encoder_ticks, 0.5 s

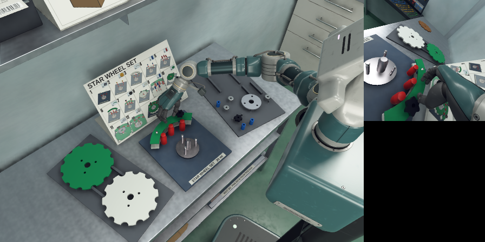R joints 50 46 -64 76 100 -54 -61, 570 -168 867, 2 5 -100, 31 95 5, 33, tips 17 28 123, 24 76 126, 6 75 126, -10 40 66, -22 39 59. Torso joints 781. Base. Camera 147 419 1812, 31 -51 -80, -85 -53 1
2617,2575,1316,2909,3184,1435,1356,33,17,28,123,24,76,126,6,75,126,-10,40,66,-22,39,59,781,0,0,2048

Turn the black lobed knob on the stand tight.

2604,2622,1316,2927,3219,1437,1318,45,12,15,124,24,75,126,6,76,126,-10,40,66,-21,39,59,781,0,0,2047
